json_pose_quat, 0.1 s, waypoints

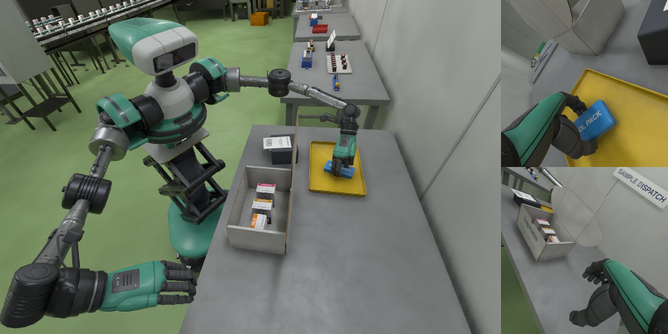R 633 -407 189, 9 19 -98, 48 85 21, 68, tips 15 5 125, 21 88 125, 4 88 125, -12 89 122, -27 89 109. L 681 298 23, 17 3 -98, -18 98 0, 52, tips 15 -13 124, 23 -80 125, 7 -79 125, -10 -40 59, -21 -40 54. Base. Camera 906 -404 684, -53 51 -68, 74 67 -8
{"right": {"position": [0.633, -0.407, 0.189], "rotation": [0.021, 0.252, 0.962, 0.104], "gripper": 0.068, "thumb": [0.015, 0.005, 0.125], "index": [0.021, 0.088, 0.125], "middle": [0.004, 0.088, 0.125], "ring": [-0.012, 0.089, 0.122], "little": [-0.027, 0.089, 0.109]}, "left": {"position": [0.681, 0.298, 0.023], "rotation": [0.088, -0.092, 0.992, 0.007], "gripper": 0.052, "thumb": [0.015, -0.013, 0.124], "index": [0.023, -0.080, 0.125], "middle": [0.007, -0.079, 0.125], "ring": [-0.010, -0.040, 0.059], "little": [-0.021, -0.040, 0.054]}, "base": [0.000, 0.000, 0.000]}

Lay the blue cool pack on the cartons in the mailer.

{"right": {"little": [-0.027, 0.090, 0.109]}, "left": {"position": [0.673, 0.298, 0.075], "rotation": [0.089, -0.094, 0.991, 0.006], "gripper": 0.037, "thumb": [0.015, -0.024, 0.123], "index": [0.023, -0.075, 0.125], "middle": [0.006, -0.072, 0.124], "ring": [-0.010, -0.041, 0.058], "little": [-0.021, -0.041, 0.052]}}
